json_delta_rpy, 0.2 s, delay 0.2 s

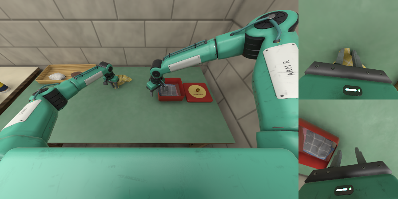R 564 -35 133, 5 3 -100, -65 76 -1, 44. L 731 306 14, 5 -2 -100, 25 97 0, 26. Base. Head 0 54. Camera 128 1 665, 58 0 -81, 0 -100 0

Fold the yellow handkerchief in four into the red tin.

{"left": {"position": {"x": -0.7, "y": -2.2, "z": 0.0}, "rotation": {"roll": -0.3, "pitch": 0.0, "yaw": 0.2}, "grip": 0.16}}
